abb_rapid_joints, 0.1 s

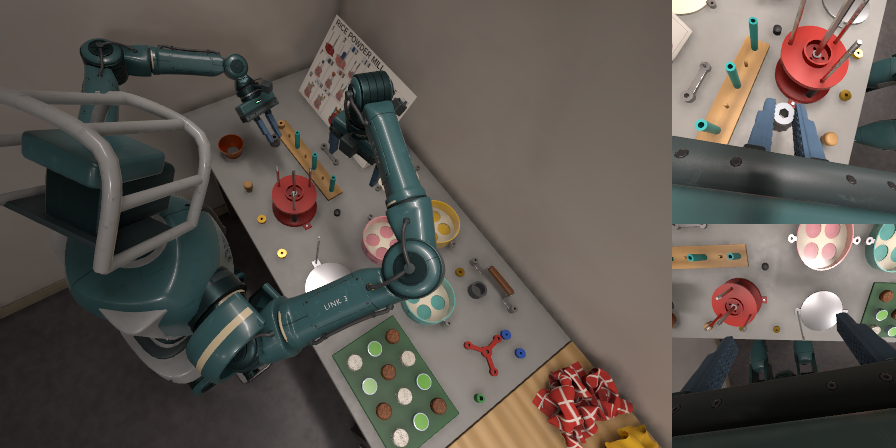R joints 123 29 -97 87 -61 100 -121, 451 -116 381, 0 0 -100, 0 -100 0, 110. L joints 96 58 -108 91 138 -60 103, 482 193 173, -3 -70 -71, -100 5 0, 20. Torso joints 398. Base. Camera 54 -354 1020, 37 23 -90, 68 -73 9
T_ROB_R: MoveAbsJ [123.5,28.6,-97.3,87.1,-61.1,100.3,-120.6], vmax, fine, tool0;
T_ROB_R: g_MoveTo 110.0;
T_ROB_L: MoveAbsJ [96.3,57.6,-108.0,91.2,137.9,-60.1,102.8], vmax, fine, tool0;
T_ROB_L: g_MoveTo 20.2;
Set_torso [397.8];
Set_base [0.0,0.0,0.0];

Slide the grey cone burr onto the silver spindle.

T_ROB_R: MoveAbsJ [123.4,28.7,-97.3,87.3,-61.1,100.2,-120.6], vmax, fine, tool0;
T_ROB_L: MoveAbsJ [98.8,51.0,-106.1,90.2,140.5,-67.7,100.0], vmax, fine, tool0;
T_ROB_L: g_MoveTo 1.2;
Set_base [-0.1,0.2,0.0];
